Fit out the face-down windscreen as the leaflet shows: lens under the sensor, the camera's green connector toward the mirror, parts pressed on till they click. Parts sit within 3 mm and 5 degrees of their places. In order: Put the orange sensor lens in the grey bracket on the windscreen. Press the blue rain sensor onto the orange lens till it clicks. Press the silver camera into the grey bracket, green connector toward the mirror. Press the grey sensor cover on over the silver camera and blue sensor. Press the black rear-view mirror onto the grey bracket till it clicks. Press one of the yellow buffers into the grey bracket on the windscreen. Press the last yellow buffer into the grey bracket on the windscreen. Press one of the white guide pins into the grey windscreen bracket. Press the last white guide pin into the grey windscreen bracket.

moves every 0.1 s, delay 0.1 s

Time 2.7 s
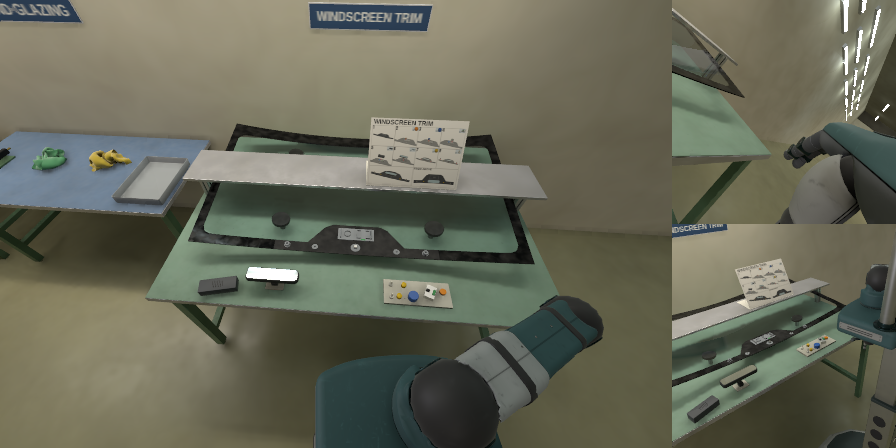C550 R604728303541588524581453535096t515488623i521606624m504606625e617632305

hold
B504500506
B514500521
B526501539
B533501550
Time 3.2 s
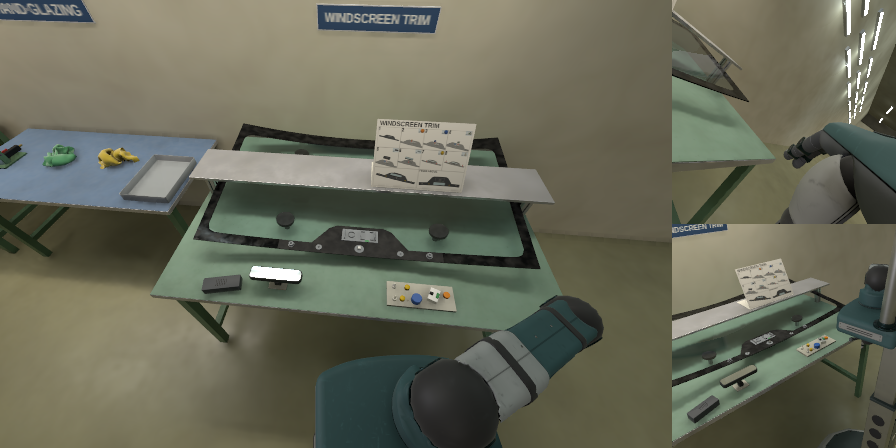C550 R604728304541588524581453535096t515488623i521606624m504606625e617632306

B532501549
B525501538
B512500519
hold
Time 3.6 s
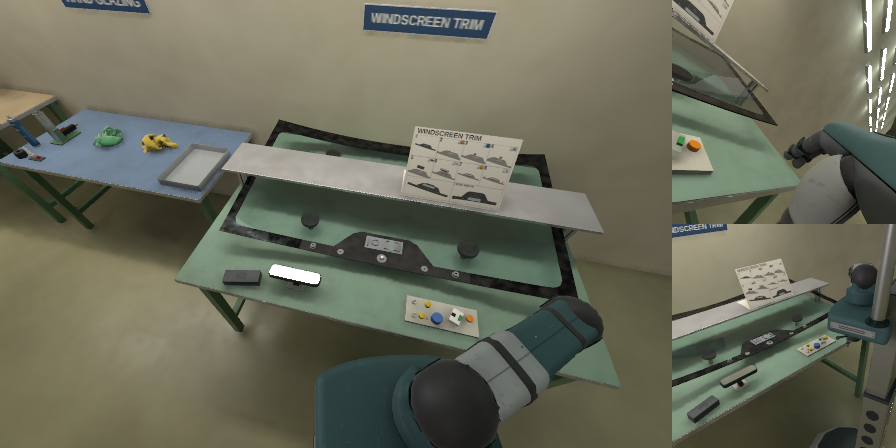C550 R604728303541588524581453535096t515488623i521606624m504606625e617632304

hold
hold
hold
hold
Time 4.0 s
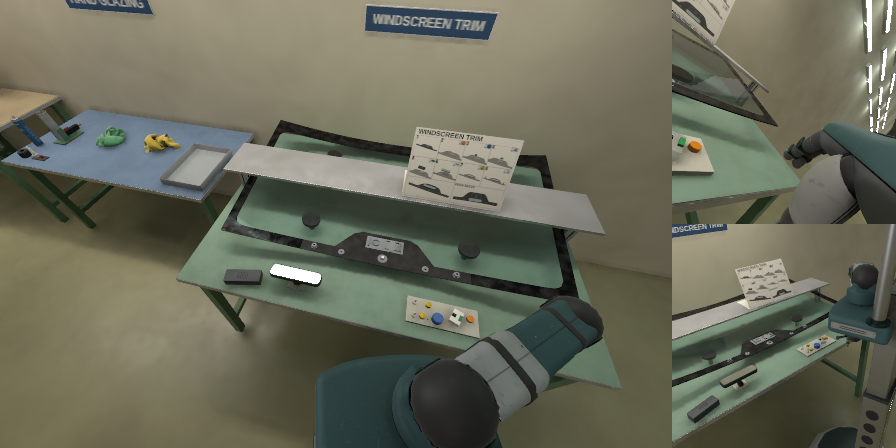C550 R604728303541588524581453535096t515488623i521606624m504606625e617632305

hold
hold
hold
Ri501500500m501500500
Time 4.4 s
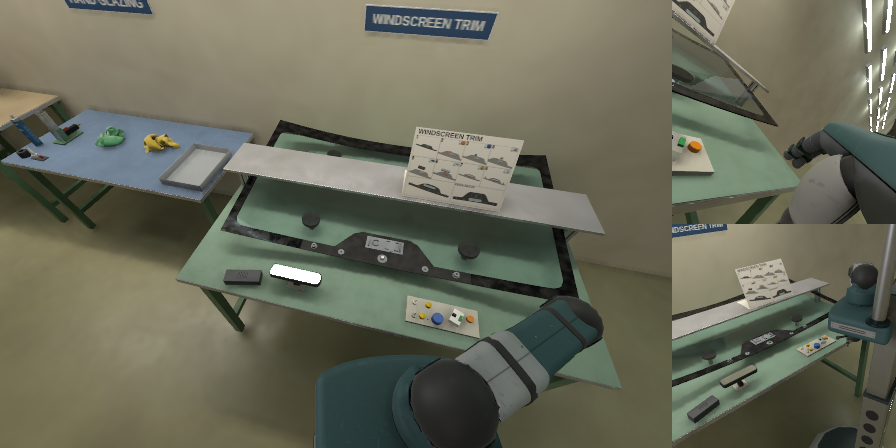C550 R604728303541588524581453535096t515488623i521606624m504606625e617632305

Ri502500500
Ri502500500m502500500
hold
hold
hold
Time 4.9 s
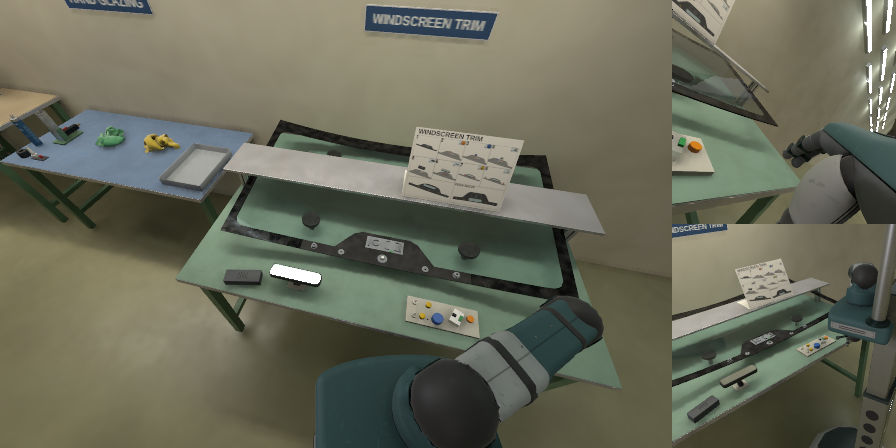C550 R604728303541588524581453535096t515488623i523605624m506606625e617632305

hold
R507492512498497503500t500504501i500494501m500495500
R516484526496493506500t500511501i500485501m500488500
R525481541494491509500t500513501i501486501m500488500
R529481551491489511500t500513500i501489500m500488500
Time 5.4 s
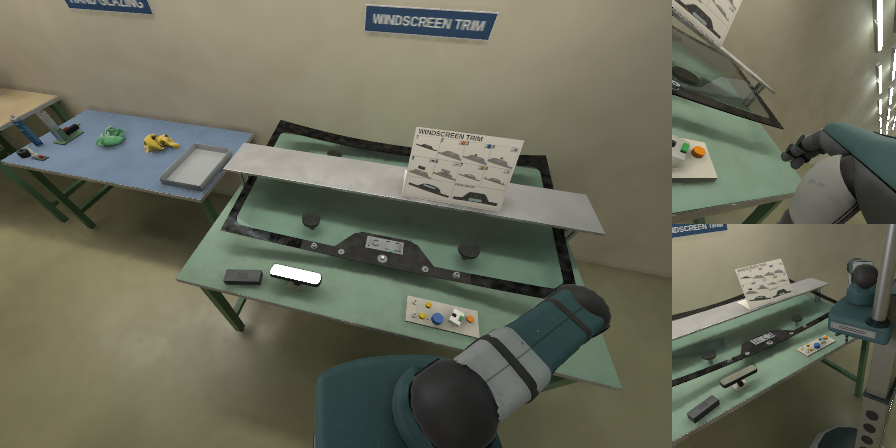C550 R608724310534591523581459542085t515496624i523594626m506598625e616613312

R532482556490489513500t500512500i500489500m500488500
R532485557489490513500t500512500i500489500m500488500
R532488558489491513500t500513500i500489500m500488500
R532490558489492512500t500511500i500495500m500489500
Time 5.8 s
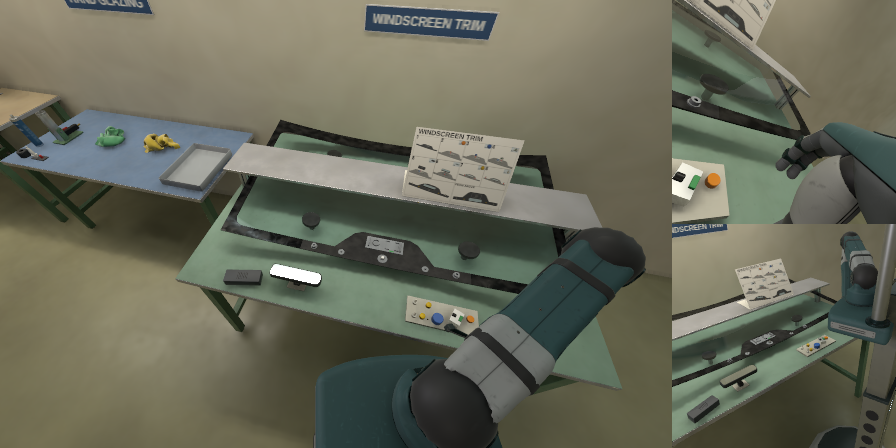C550 R620718331517597514579478557059t515509624i524582626m506584625e608588317

R529494553490494511500t500503500i500495500m500495500
R523498544492495508500t500502500m500497500
R513500526496497504500
R504500509t500508499i499495499m500495499
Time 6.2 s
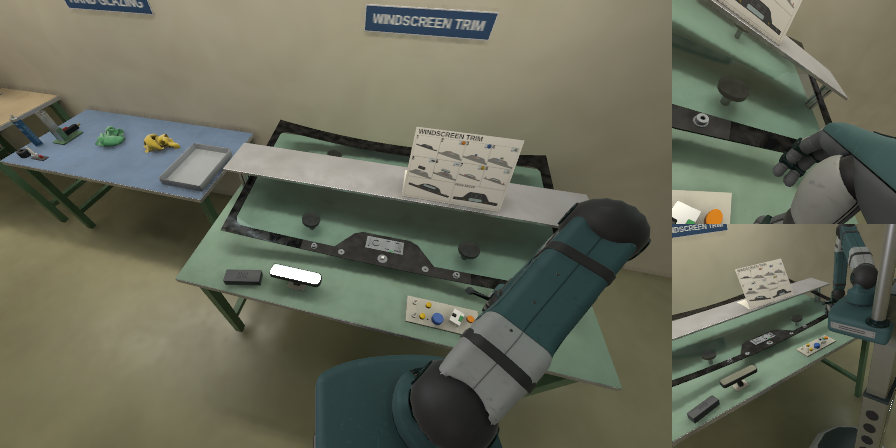C550 R633716354501600500574499567042t515518625i524574626m506575625e600577320

Rt500502500i500498500m500498500
R499500500500500500500i500501500m500501500
Rm500502500
hold
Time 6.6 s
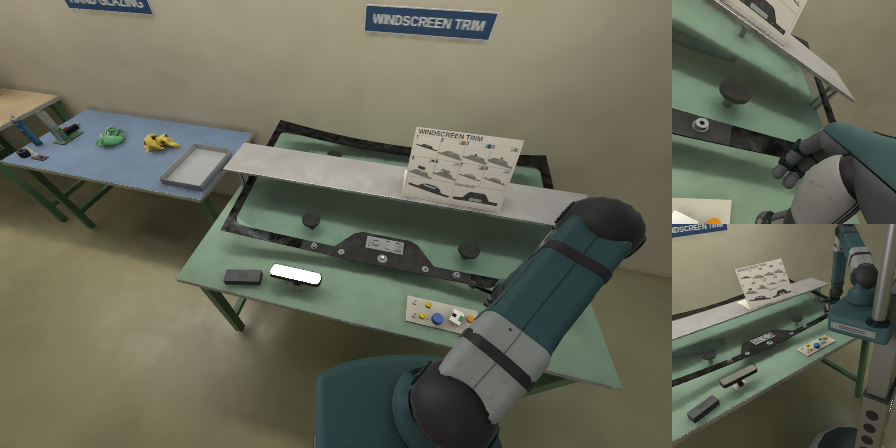C550 R633716355500600500574500567036t515521624i524572625m506573625e600577320

hold
R500504499e500504500
R500510499e500510500
R500517500e500516500
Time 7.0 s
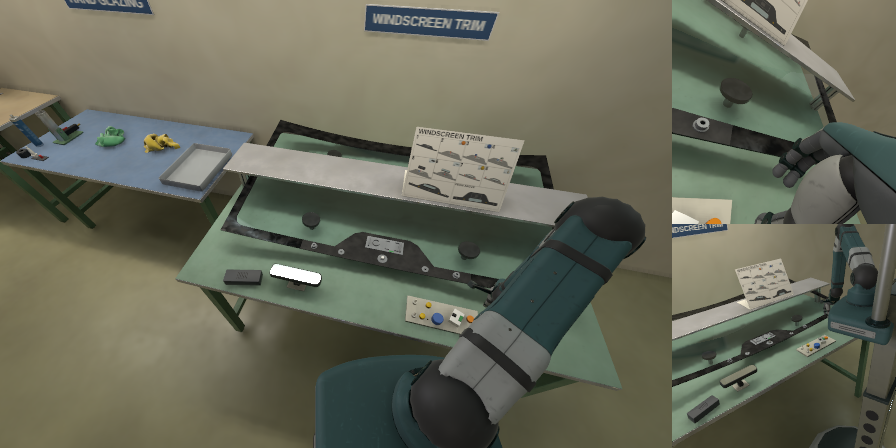C550 R633716355500600500574500567038t515520625i524574626m506574625e600578320

R500522500e501522501
R500526500e502525502
R500522500e501522501
R500519500e500519500
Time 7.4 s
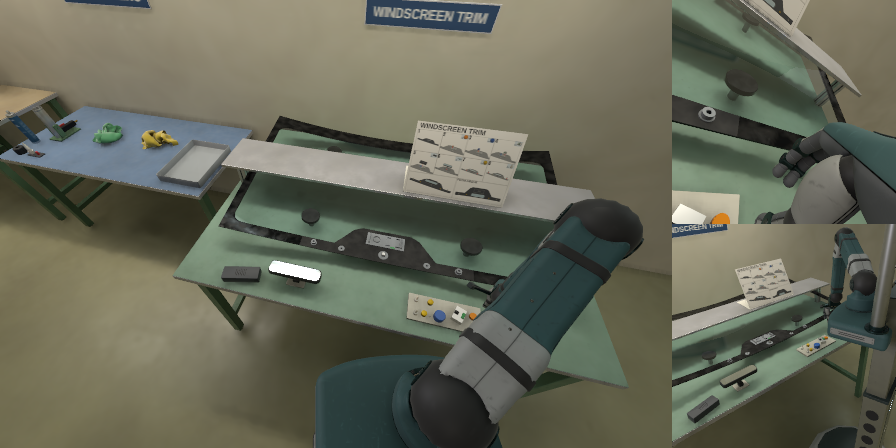C550 R633718355500600500574500567038t515520625i524574626m506574625e601579321

R499517500e499517499
R499520500e500520500
R500520500e500520500
R500519500e500519500
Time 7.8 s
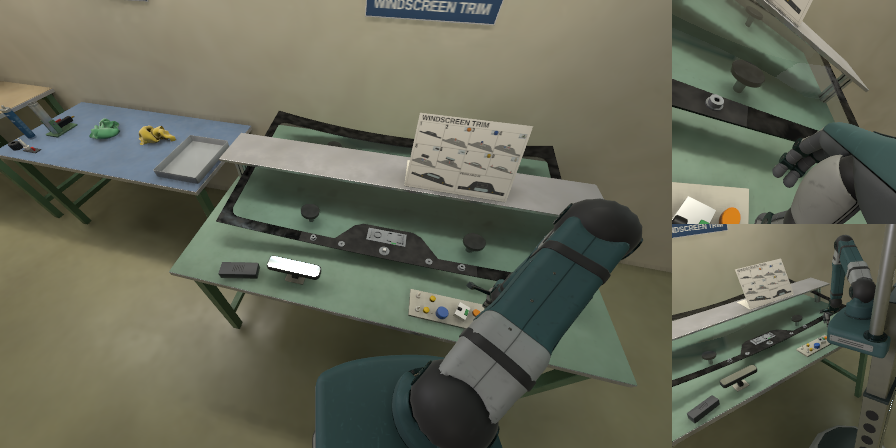C550 R633718355500600500574500567038t515520625i524574626m506574625e601580321

R500519500e500519499
R500520500e500520500
R500519500e500519500
R500518500e500518500
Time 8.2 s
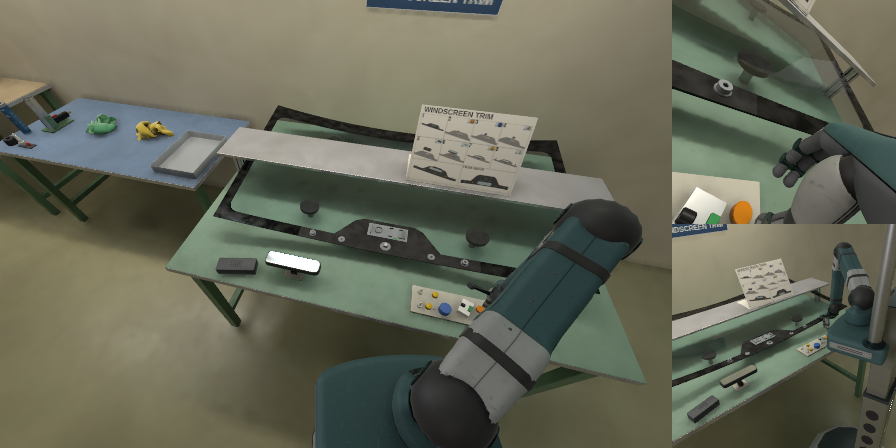C550 R633718355500600500574500567038t515520625i524574626m506574625e601579321

R500516500e499517499
R500512500e498512498
hold
R500500500
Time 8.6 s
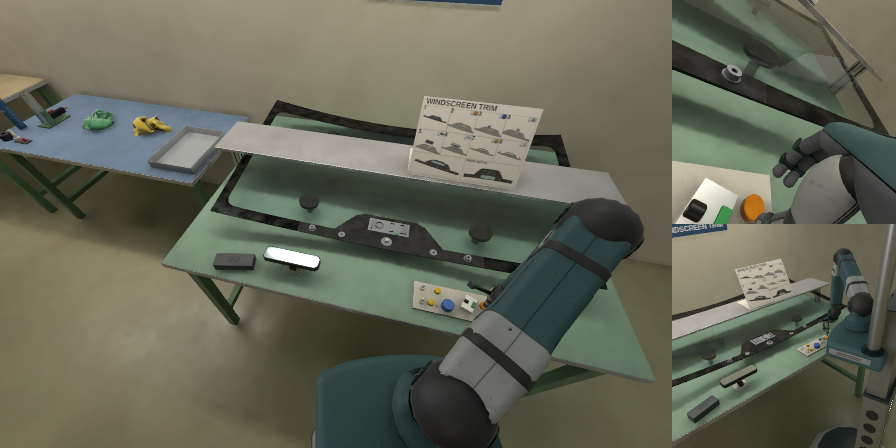C550 R633716355500600500574500567038t515520625i524574626m506574625e600577320

hold
hold
hold
R500509499
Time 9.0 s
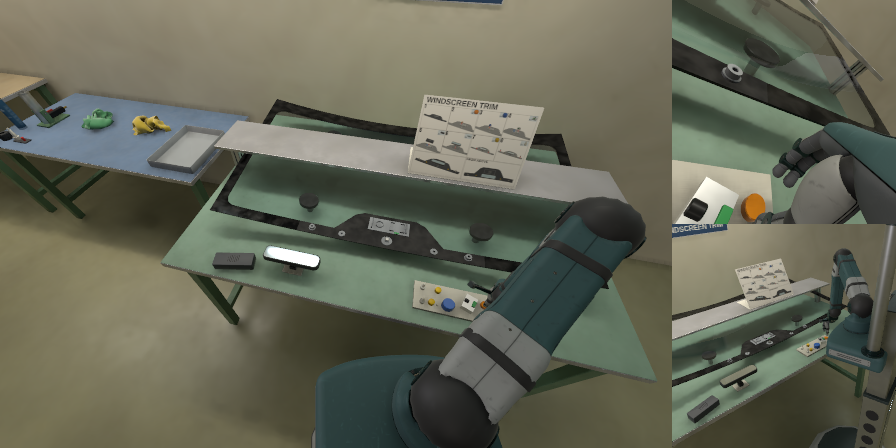C550 R633716355500600500574500567038t515520625i524574626m506574625e600577320

R499518498
R499522499
R500519500
R500515500
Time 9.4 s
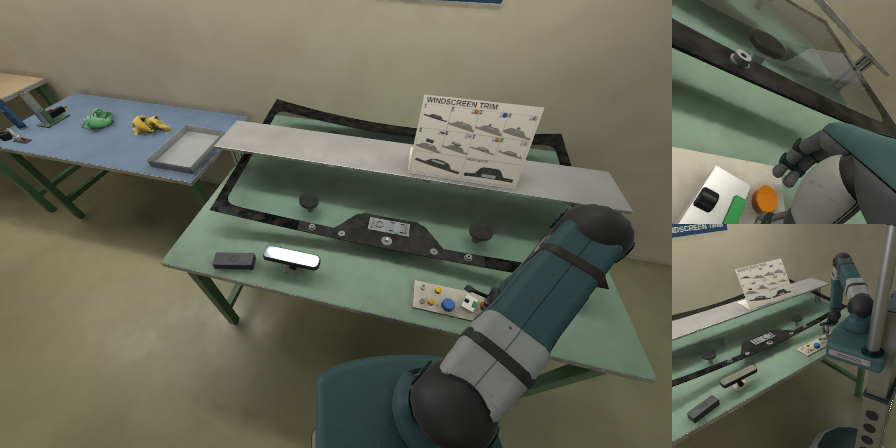C550 R633724354500600500574500567038t515520625i524574626m506574625e602584322

R499510499
R500505500
hold
hold
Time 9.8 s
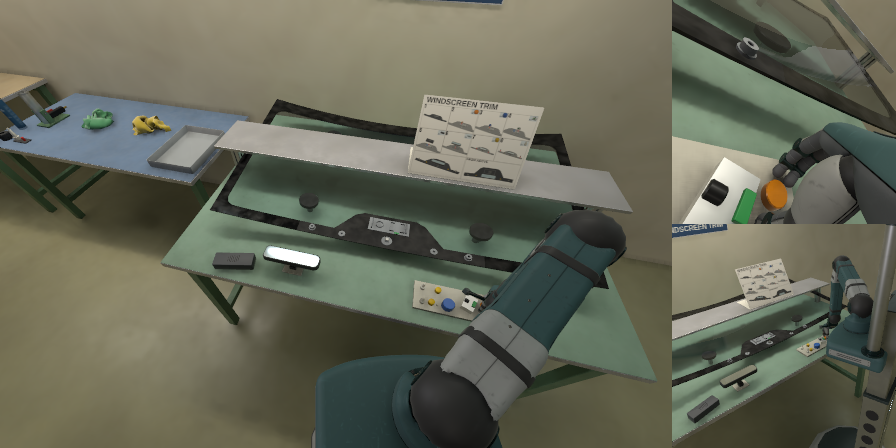C550 R633727354500600500574500567038t515520625i524574626m506574625e603587323

hold
Rt500506500i500495500m500496500
hold
Rt500505500i500494500m500496500
Rt500505500i500494500m500496500
Rt500504500i500494500m500496500
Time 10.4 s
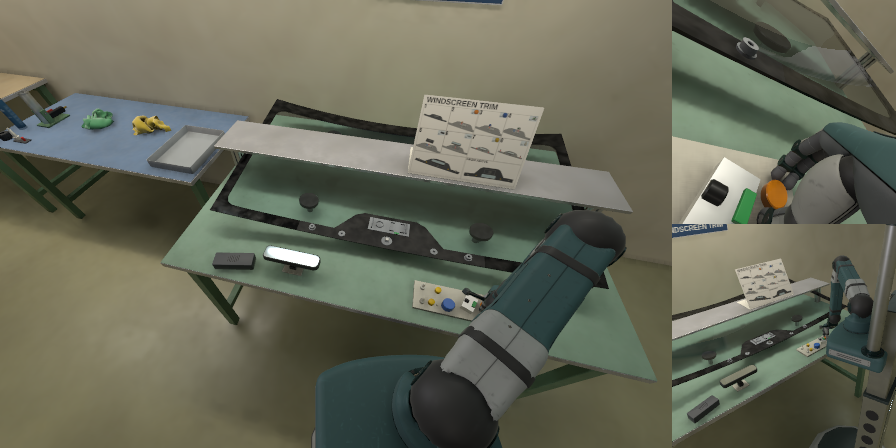C550 R633727354500600500574500567028t515526625i524568626m506569625e603587323

Rt500504500i500494500m500496500
Rt500499500i500499500m500496501
Rt500503499i500498499m501500500
R500500500500501501500t501508498i499496499m500499499
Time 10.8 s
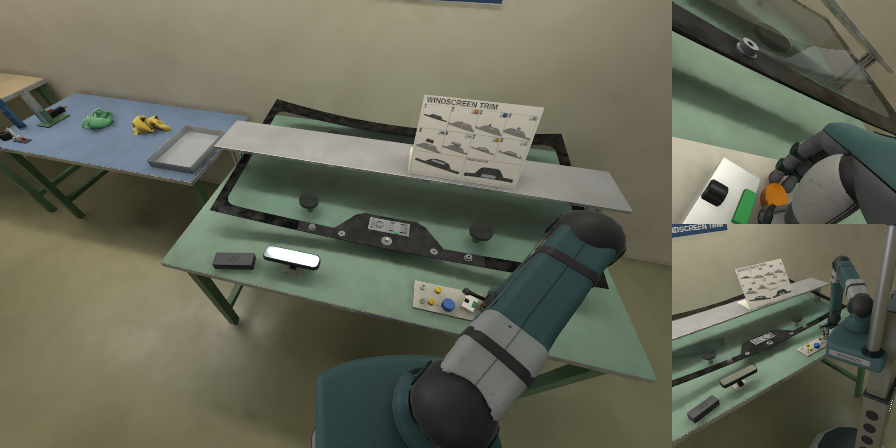C550 R633726354500600500574500567023t515527625i524564626m506566626e603587322

Rt501512497i499495498m500498498
R499495499500500500500t501508498i499496499
R498487497t501508498i499495499m500497499
R493474495
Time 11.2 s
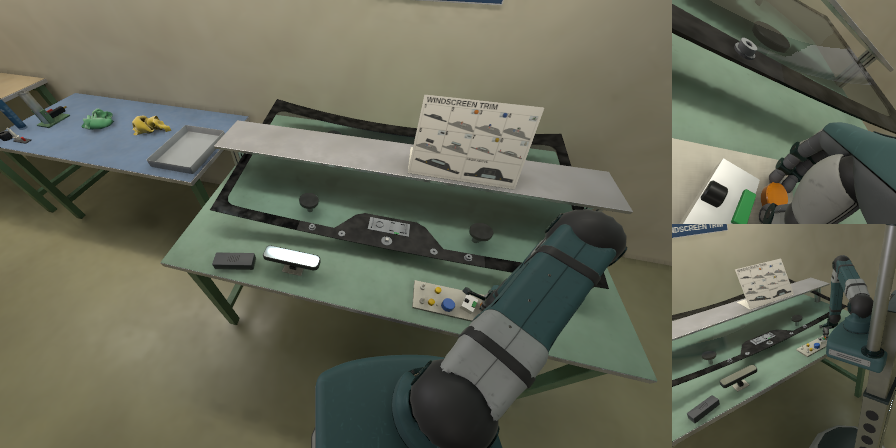C550 R632726354500600500575500567021t515529624i524564625m506566625e603586322

R486460491
R476452491500498500500i499494498m500496499
R466450497500495500500t501509498
R457455507499491500500t501510497i499493498m500495498
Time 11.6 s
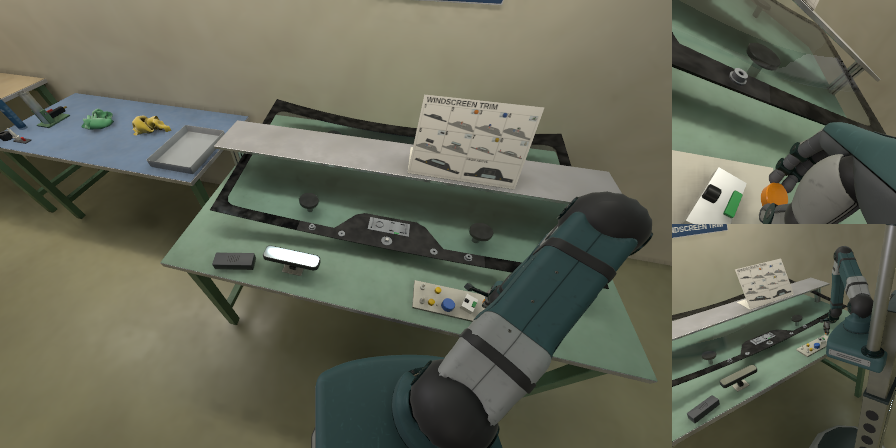C550 R627711351500600500574500568021t515529624i524564626m506566625e597571319

R450464518499487500500i499494498
R445475528499485501500
R444485536500484501500m500496499
R445494542500483501500
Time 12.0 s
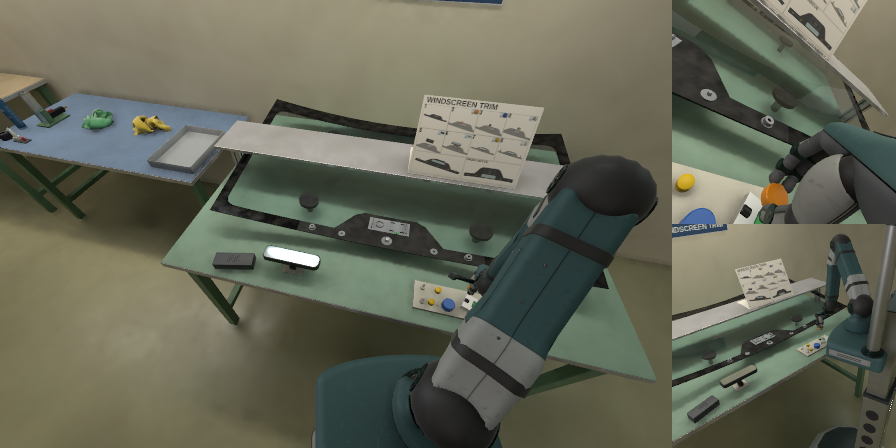C550 R604694359500600500559500581021t515529624i524563625m506566625e578555320

R445500546500483500500
R447505548500483500500
R448508550500484501500
R451511552500486501500
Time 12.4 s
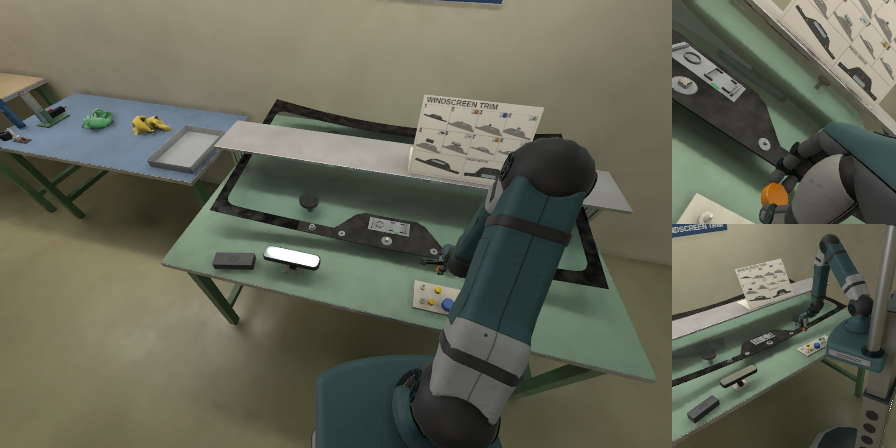C550 R586694375501600500540500592021t515529624i524563625m506566625e568556326

R453513553501487501500
R455514554501488500500
R457515555501489500500
R460515556501490500500
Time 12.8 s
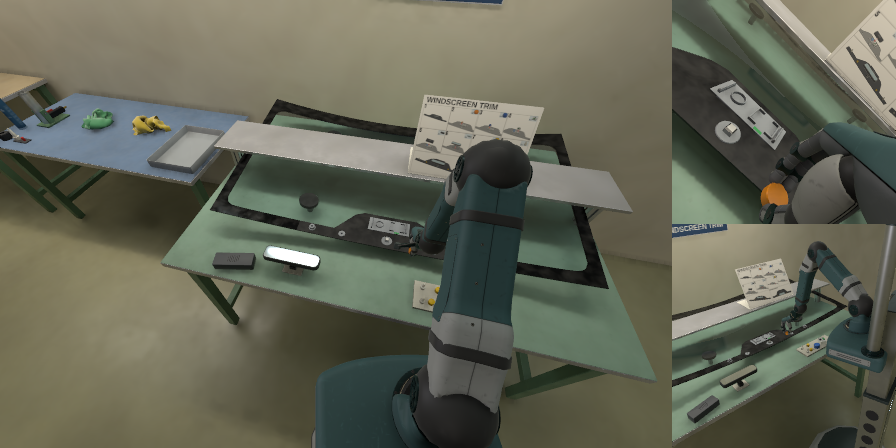C550 R565700399500600499519501598021t515529624i524563625m506566625e555567339

R464516557501492500500
R468515559501493500500
R473514560501494500500
R479511554501496500500
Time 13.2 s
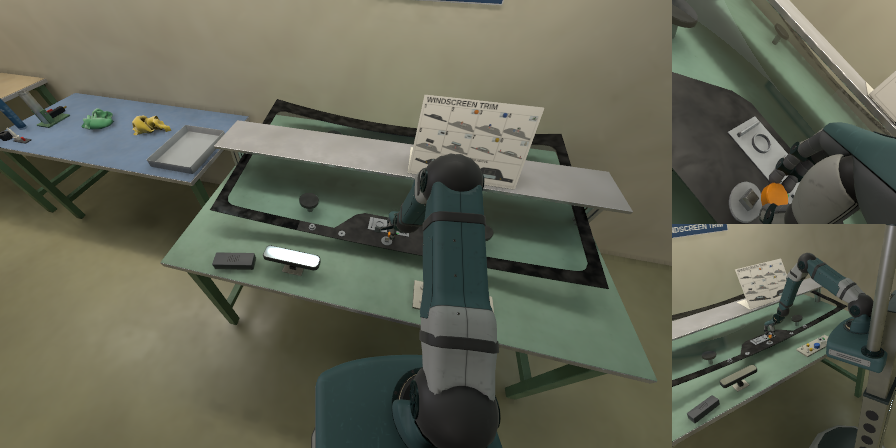C550 R551706423500600499507500600021t515529624i524563625m506566625e548582347

R486507541
R493503525501499500500
R497501511
hold
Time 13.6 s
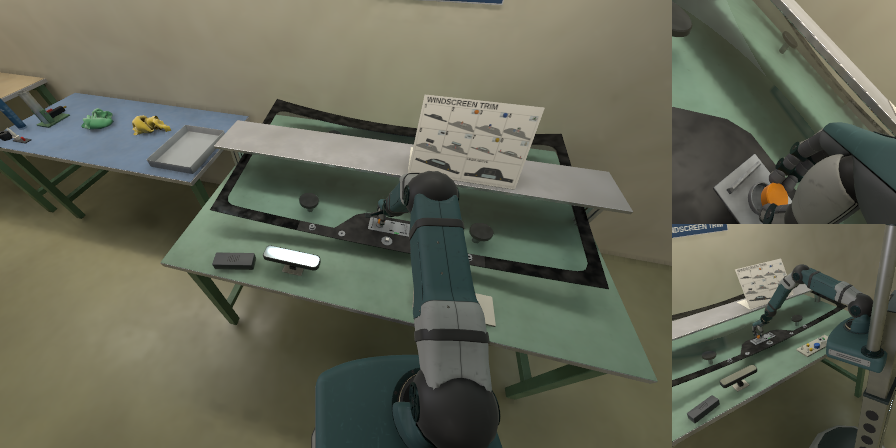C550 R547708438500600500504500600021t515529624i524563625m506566625e546590350

hold
hold
R499504500500501501500
R499508500500502502500
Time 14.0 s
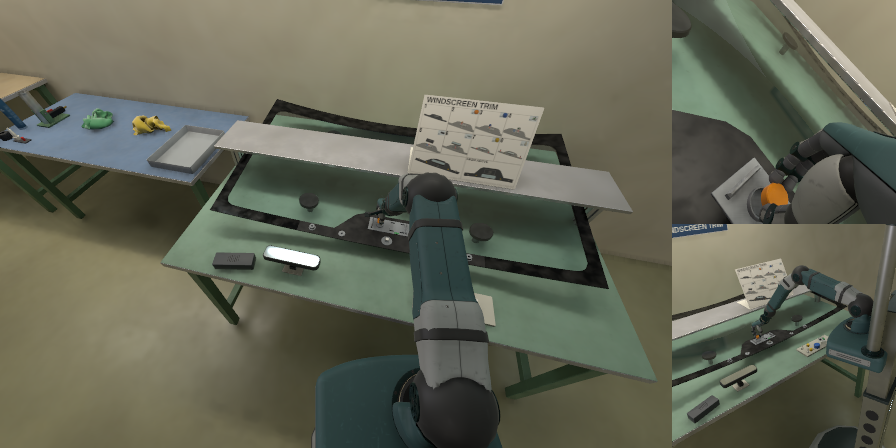C550 R546709438500600500504500600021t515529624i524563625m506566625e546590350

R500509500
R500507500
R500505500
R500504500
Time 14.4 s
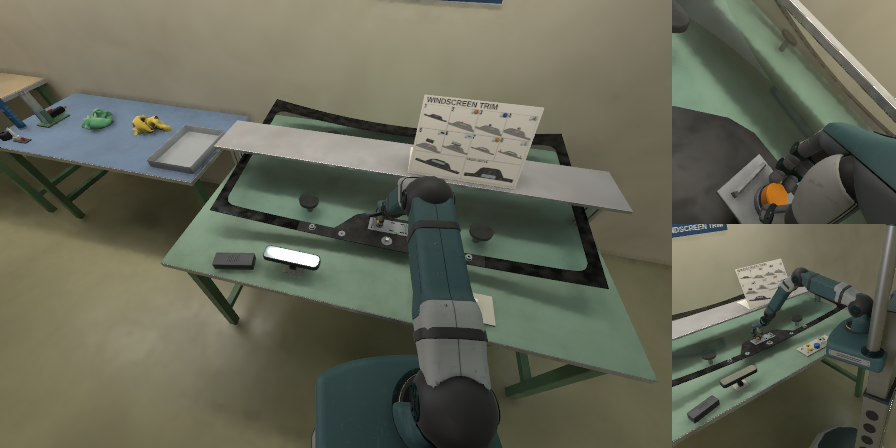C550 R546712438499600500506500600021t515529624i524563625m506566625e546594351

R500503500
R500502500
hold
Rt501507499i500496499m500497499
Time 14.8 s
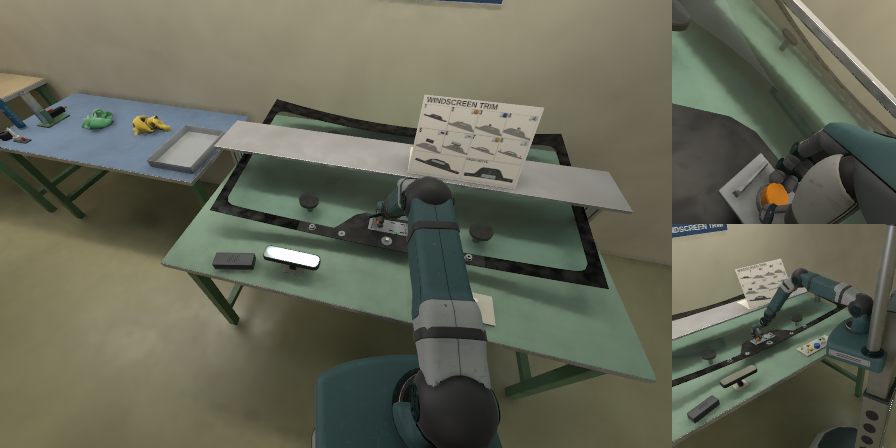C550 R546713439499600500506500600021t515529624i524563625m506566625e546594351

Rt502508498
Rt502510498i499495499m500496498
R500502499t501508498i499496499m500497499
Rt500502500i500499500m500499500
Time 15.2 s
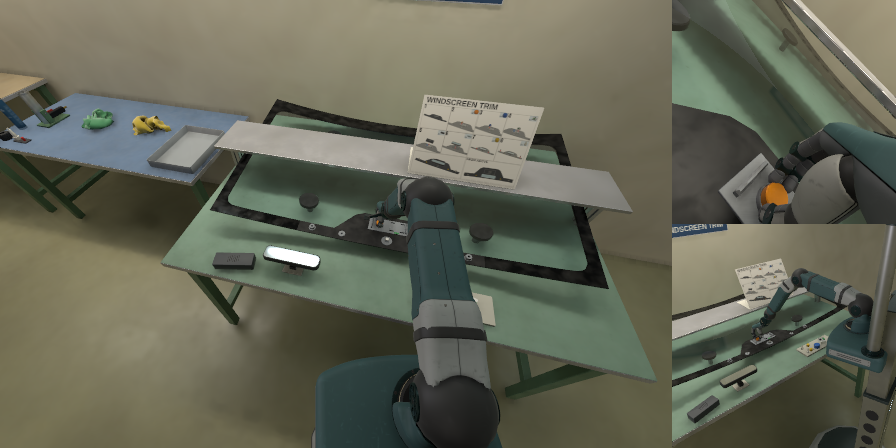C550 R546713439499600500506500600021t516529624i524563625m506566624e546594351

R500502500t499498500i500501500m500501501
R500502500t499497500i500503500m500503501
R500500499t500495500i500505500m500506501
R501494497t500485500i500517500m500519501
